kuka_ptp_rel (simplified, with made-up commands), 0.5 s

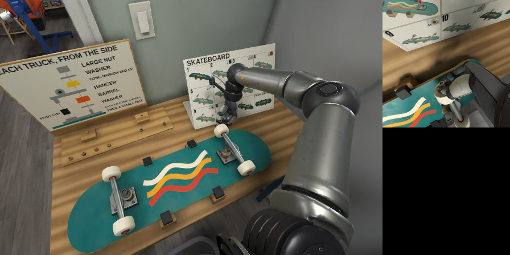R joints 115 58 40 75 126 83 -99, 457 -310 106, -32 75 -58, -2 -62 -78, 2, tips 12 28 104, 13 49 106, 6 37 58, -8 34 52. Torso joints 787. Base. Head -25 52. Camera 119 -35 633, 56 -26 -79, -42 -91 0

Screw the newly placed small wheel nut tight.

PTP_REL {A1 3.53, A2 -19.64, A3 -9.06, A4 10.67, A5 -17.92, A6 5.97, A7 31.53}
GRIP(0.5)
SET_middle({middle_x 0.1, middle_y 0.1, middle_z -2.9})
SET_ring({ring_x 0.0, ring_y 0.0, ring_z -2.2})
